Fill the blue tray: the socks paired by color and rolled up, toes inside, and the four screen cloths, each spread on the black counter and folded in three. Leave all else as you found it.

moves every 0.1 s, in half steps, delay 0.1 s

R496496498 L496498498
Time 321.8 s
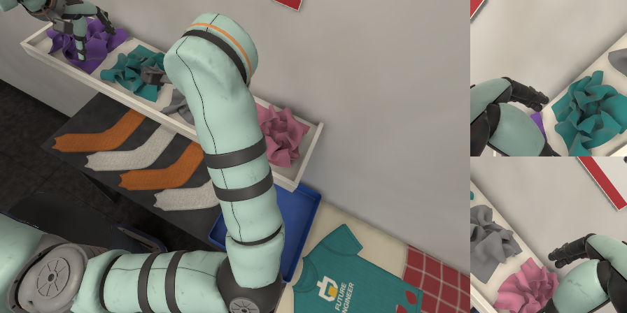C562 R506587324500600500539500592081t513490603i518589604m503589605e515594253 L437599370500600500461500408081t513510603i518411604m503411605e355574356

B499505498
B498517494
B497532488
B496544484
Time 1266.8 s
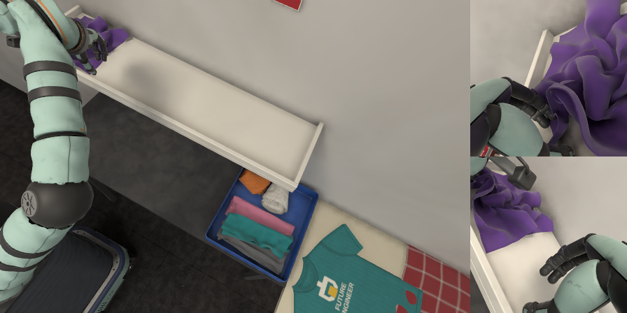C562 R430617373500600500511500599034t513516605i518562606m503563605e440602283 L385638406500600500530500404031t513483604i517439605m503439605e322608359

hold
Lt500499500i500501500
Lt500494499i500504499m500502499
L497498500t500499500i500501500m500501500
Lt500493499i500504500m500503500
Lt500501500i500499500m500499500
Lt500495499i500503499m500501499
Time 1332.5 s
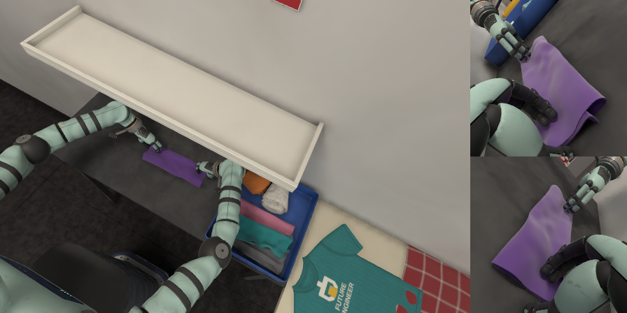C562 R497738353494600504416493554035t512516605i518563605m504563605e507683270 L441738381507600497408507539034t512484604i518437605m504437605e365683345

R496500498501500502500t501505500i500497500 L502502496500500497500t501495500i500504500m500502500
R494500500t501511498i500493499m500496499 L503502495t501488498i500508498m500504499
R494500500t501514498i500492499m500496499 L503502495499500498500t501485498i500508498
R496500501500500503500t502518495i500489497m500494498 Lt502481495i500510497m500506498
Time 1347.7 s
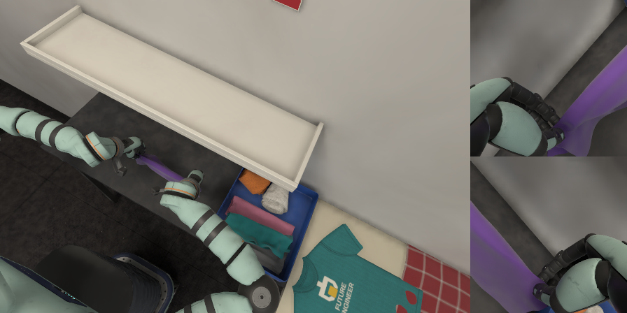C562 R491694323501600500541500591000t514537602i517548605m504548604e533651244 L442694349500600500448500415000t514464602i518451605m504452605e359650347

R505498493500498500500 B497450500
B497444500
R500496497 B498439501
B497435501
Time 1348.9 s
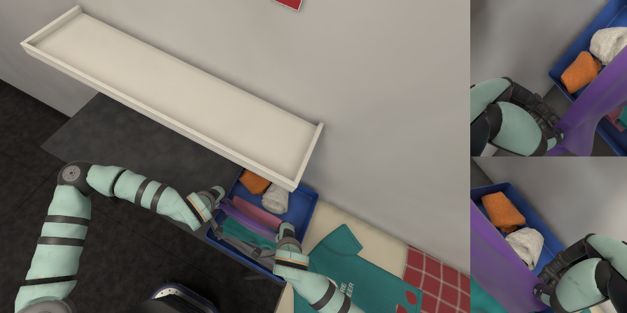C562 R559694284500600500539500592000t514537602i517548605m504548604e599651206 L510694310499600500448500414000t514464602i518451605m504452605e424650308

B499469501
B499479501
B499489500
hold
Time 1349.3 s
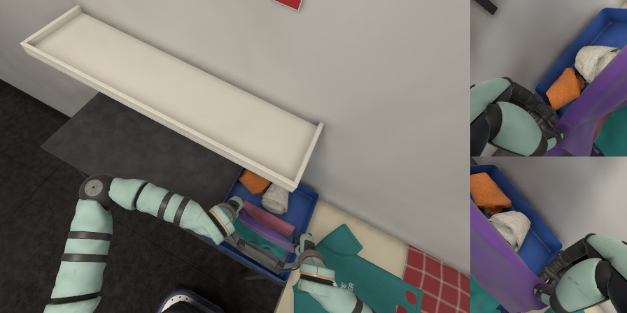C562 R572694277500600500539500592000t514537602i517548605m504548604e612651199 L523694303499600500448500414000t514464602i518451605m504452605e437650301

hold
hold
hold
hold
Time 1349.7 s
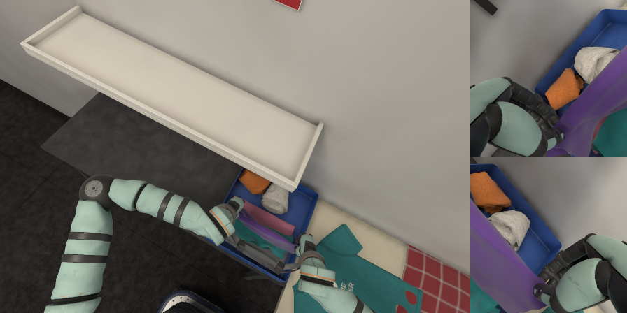C562 R571694277500600500539500592000t514537602i517548605m504548604e612651199 L522694303500600500448500414000t514464602i518451605m504452605e437650301

hold
hold
hold
R509508524503502497500 L509508524503500497500
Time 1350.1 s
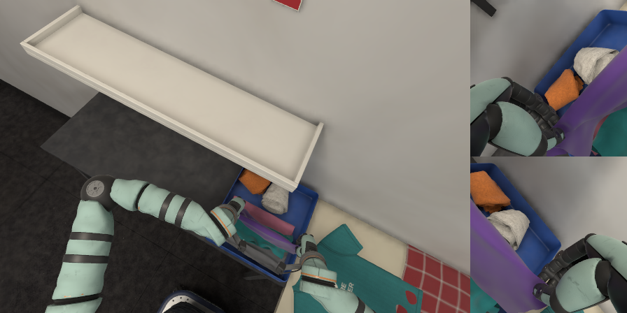C562 R572694277500600500539500592000t514537602i517548605m504548604e612651199 L522694303500600500448500414000t514464602i518451605m504452605e437650301

R523520546507504496500 L521520547506500495500
R528526555509504498500 L526526556508500494500
R525524552510502497500 L527526553509498495500
R519526539507502496500 L521526540507498496500
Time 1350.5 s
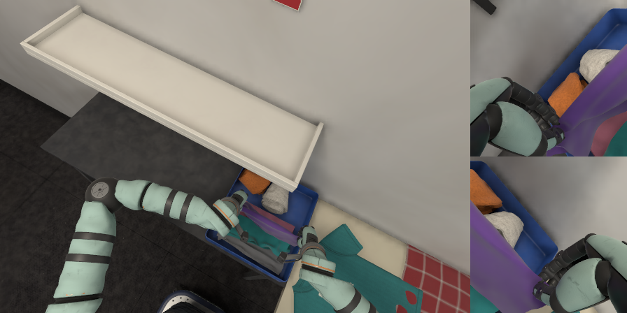C562 R577699287502600504541495591000t514537602i517548605m504548604e610657203 L527699313503600504449505414000t514464602i518451605m504452605e440656301

R513526525507500496500 L512526527506500495500
R508528519 L508528519506500495500
R507528515506500498500 L507526518506500498500
R501524504 L502522506
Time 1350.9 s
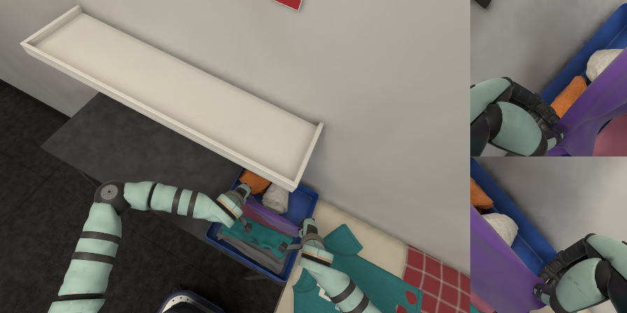C562 R579705293504600508541491591000t514537602i517548605m504548604e609661205 L530705319505600508449509414000t514464602i518451605m504452605e441661301

R495518494 L496518493
R494514487 L493514485
R491514484 L490514485
R489516481 L489516483
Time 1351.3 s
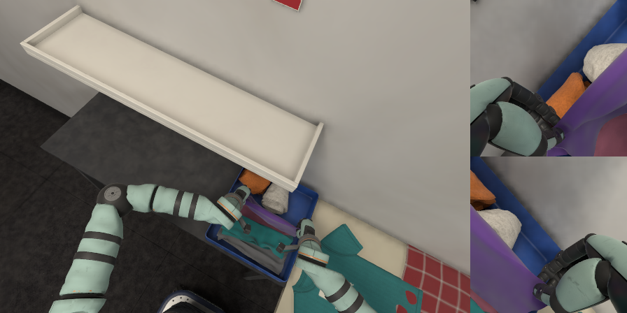C562 R579710292505599510541489590000t514537602i517548605m504548604e609665204 L530710318505599509449510414000t514464602i518451605m504452605e440664300

R488518479 L488518479
R486516478 L488518476
R488516476 L487518475
R487520475 L485520473
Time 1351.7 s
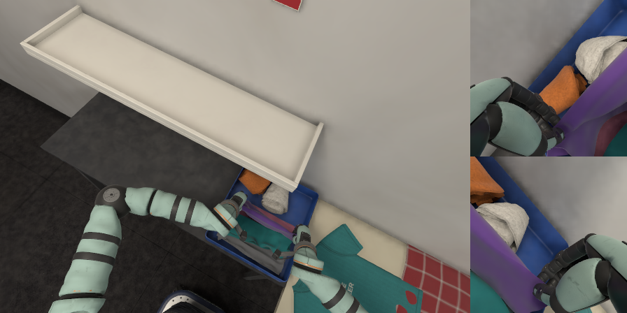C562 R577714288505599510541489590000t514537602i517548605m504548604e610666202 L528714314505599509449510414000t514464602i518451605m504452605e439666300

R485522473 L485522473
R485524473 L485524473
R485524473 L487522475
R490512482 L491512484
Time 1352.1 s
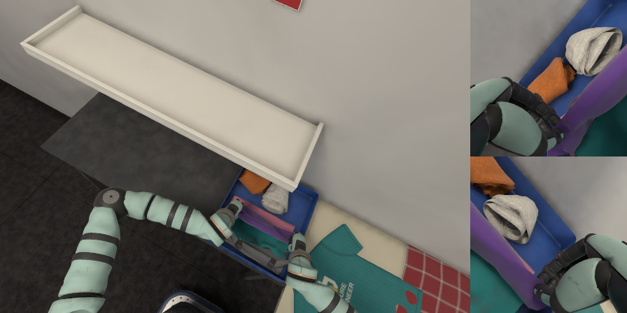C562 R574720283505599510541489590000t514537602i517548605m504548604e610670200 L525720309505599509449510414000t514464602i518451605m504452605e437670300

L496502493
hold
hold
hold
hold
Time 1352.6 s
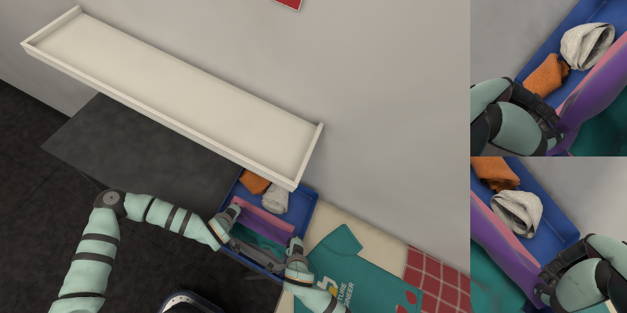C562 R573722281505599510541489590000t514537602i517548605m504548604e610671199 L524722307505599509449510414000t514464602i518451605m504452605e437671299

R494508490 L494506490
R490518482 L489516481
R488520479 L488520479
R488518479 L488518479
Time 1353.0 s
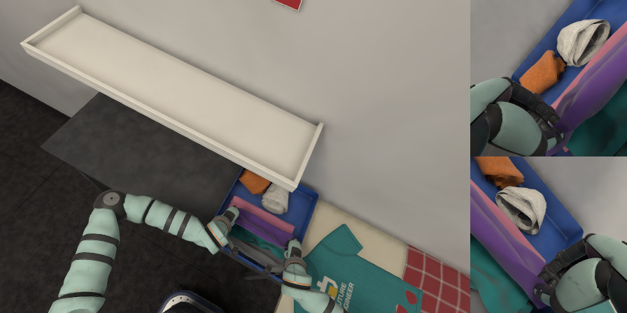C562 R572725278505599510541489590000t514537602i517548605m504548604e610673198 L522725304505599509449510414000t514464602i518451605m504452605e436674299

R490516482 L490516482
R493514485 L493514485
R494512487e500502500 L493512488
R493510488 L493510488e499504498
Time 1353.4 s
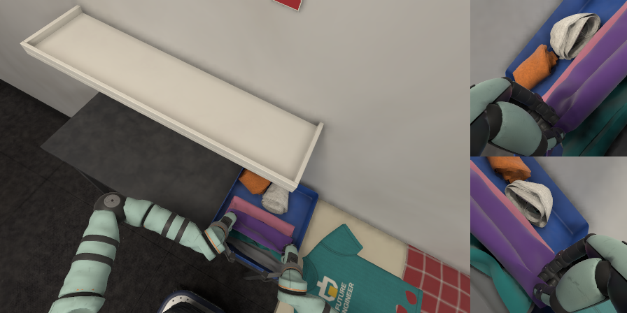C562 R570729275505599510541489590000t514537602i517548605m504548604e610675197 L521729301505599509449510414000t514464602i518451605m504452605e435676298

R495504494
L497500497
hold
hold
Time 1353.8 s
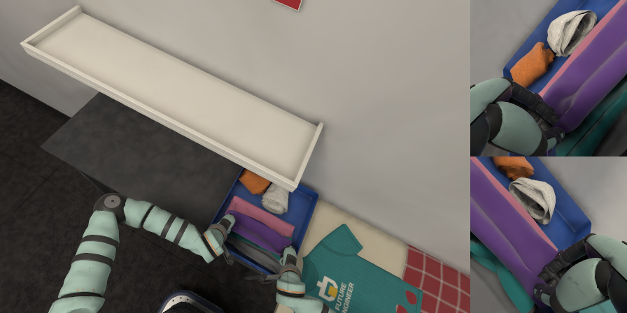C562 R570730274505599510541489590000t514537602i517548605m504548604e610675196 L520730300505599509449510414000t514464602i518451605m504452605e435676298

L499496498
hold
R499496496498500501500t501511496i500489496 L497496497t501488496i499511496
R496496493494500502500t500503499i500494498m500498499 L496496495496500501500t500496499i499507498m500502499
R495496491493500504500t499491502i500503500m500504501 L495496491493500504500t499508502i499498500m500495500
R494496492493500504500t498488502i500506500m500506501 L495496491491500505500t499512502i500495500m500494500
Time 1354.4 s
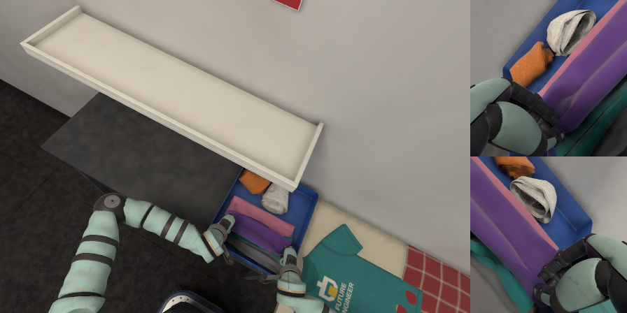C562 R569730273503600507542492591000t514536602i518548605m504548604e611674197 L520730299504600507449508414001t514464603i518451605m504452605e435676298

R495494491493500504500t498486503i500507501m500507501 L495494491493500504500t499512502i500494500m500493501
R494494490494500502500t499490501i500507500m500506500 L494494490495500504500t499510501i500493501m500494501
R493494488496500501500i500504500 L494494487495500504500t500505500i500496500
R491494486496500501500t500496500i500504500m500504500 L493494485t500505500i500496500m500496500
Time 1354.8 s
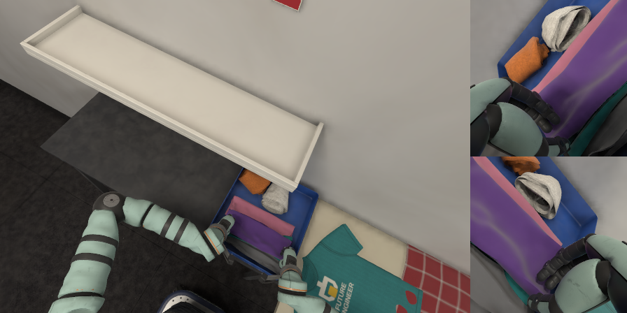C562 R569730272501600503542497591018t512524605i518555605m504555605e611673197 L519730298501600502449503414018t513476605i518446605m504445605e435675298

R493488488t500497500i500503500 L494486490498500501500i500497500m500497500
R496476493498500501500i500503500m500503500 L496476493i500497500
R496466495t500498500i500502500m500502500 L496468495t500502500m500498500
R496464495 L496466495i500498500
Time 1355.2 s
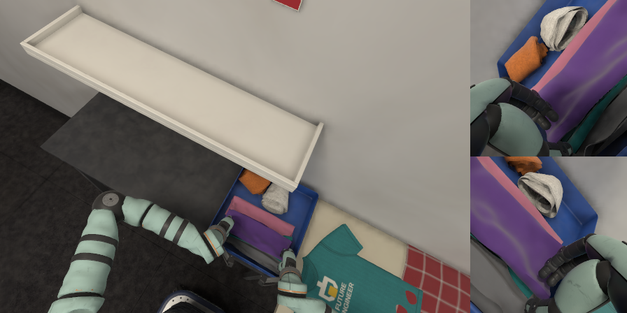C562 R567727270500600500542500591026t512520604i518559605m504559605e611672197 L518727296500600501449501414026t513480605i518441605m504441606e435673299

R497456497t500496500i500503500m500503500 L497456497t500503500i500497500m500497500
R499440498 L499440498
R499430498t501495500i500505500m500504500 L499430498t500505500i500496500m500496500
R500426500 L499426498e502446506
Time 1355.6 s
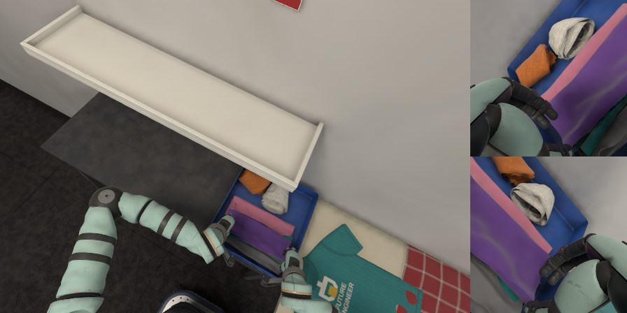C562 R567717269500600500542500591032t512517604i518561605m504562605e612666197 L518717295500600501449501414031t512482605i518439605m504439606e435667300

R498428501t500496500i500504500m500504500 L499426498t500504500i500496500m500496500
R500428500t500497500i500503500 L500428500t500503500i500497500m500497500
R499426498t500496500i500504500m500505500 L500426500t500504500i500496500m500496500
R499426498 L500426500m500496500
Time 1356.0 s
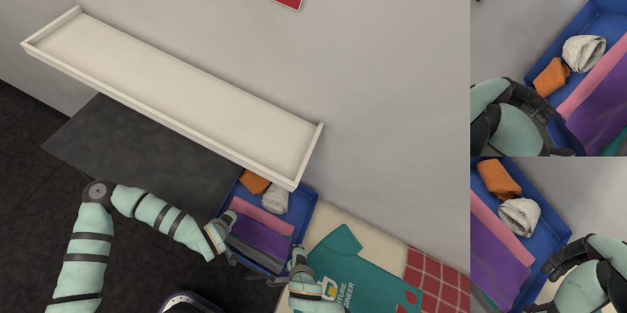C562 R567702269500600500542500591040t513513604i518566605m503566605e613656197 L518702295500600501449501414039t512487605i518435605m504435606e435656301

R497444500 L499444498
R497472500m500501500 L499472498
Rt500499500 Li500499500
hold
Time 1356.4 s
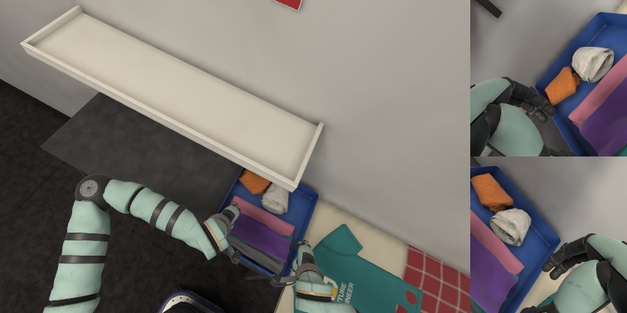C562 R567691269500600500542500591046t513511604i518568605m503569605e612649197 L518691295500600501449500414045t512489605i518432605m504431606e435648301

hold
hold
R497486484t500497500i500503500m500502500 L479486491t500503500i500498500m500498500
R494474471 L464476486
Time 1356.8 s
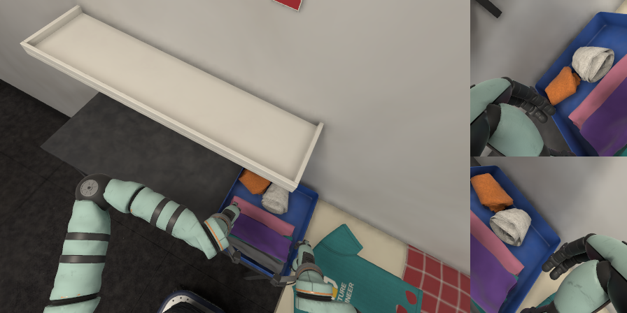C562 R567691270500600500542500591046t513510605i518568605m503569605e612649197 L518691296500600500449500414046t512490604i518431605m504431606e435648301

R490470466t500492500i500508500m500508500 L457472484t500508500i500492500m500493500
R490472466t500498500i500502500m500502500 L457470484t500502500i500498500m500498500
R493472467t500494500i500506500m500506500 L459472485t501506500i500494500m500494500
R493472467t500498500i500502500m500502500 L459474485498500501500t501503500i500498500m500498500
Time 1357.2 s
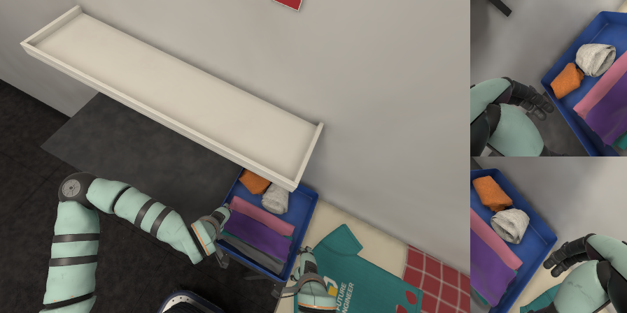C562 R566686263500600501542499591057t513505605i518574605m503574605e613644193 L510686293501600501449501414056t512495605i518426605m504426606e428643299

R491472468t500492500i500508500m500508500 L459472485t500508500i500492500m500492500
R493474470t500488499i500511500m500512500 L462472485t500512499i500488499m500488499
R496484480t500488499i500512499m500513500 L477482491t500512499i500488499m500487500
hold
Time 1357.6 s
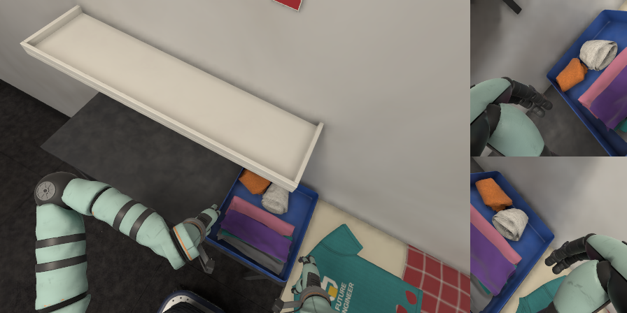C562 R564680256500600501542499591076t512495604i518585605m503584606e614639187 L500680289500600500449501414076t512505604i518416605m504417605e418638296

R500496500 Lt500504499m500496500
hold
hold
hold
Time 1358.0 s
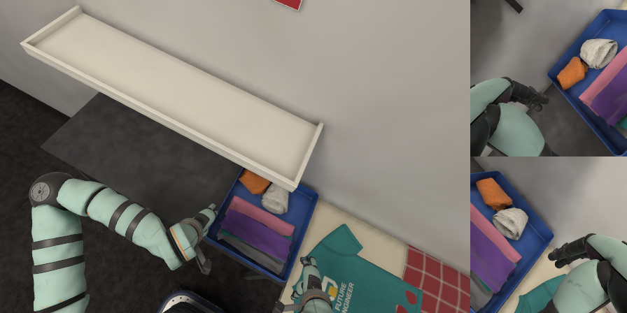C562 R565680256500600500542500591081t512490603i518589604m503590605e614639188 L500680290500600500449500414081t513510603i518411604m503410605e418638297

hold
L497498497
R499498498
hold
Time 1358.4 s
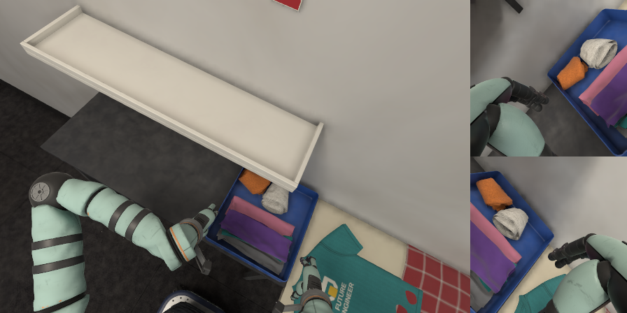C562 R564680256500600500542500591081t512490603i518589604m503590605e614638188 L500680289500600500449500414081t513511603i518411604m503410605e418638296

hold
hold
hold
hold
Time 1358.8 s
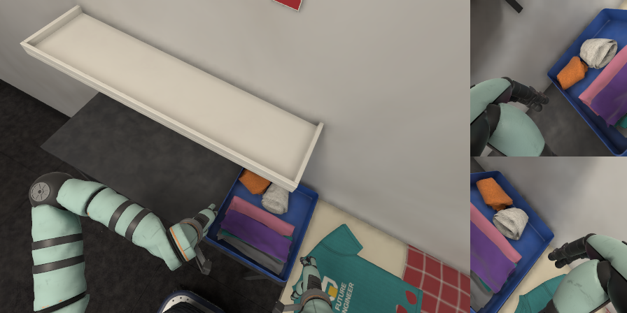C562 R564680256500600500542500591081t512490603i518589604m503590605e614639188 L500680289500600500449500414081t513511603i518411604m503410605e418638296

hold
hold
hold
hold
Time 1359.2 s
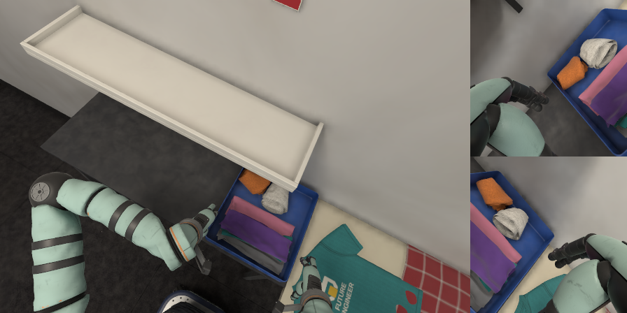C562 R564680256500600500542500591081t512490603i518589604m503590605e614639188 L500680289500600500449500414081t513511603i518411604m503410605e418638296

done
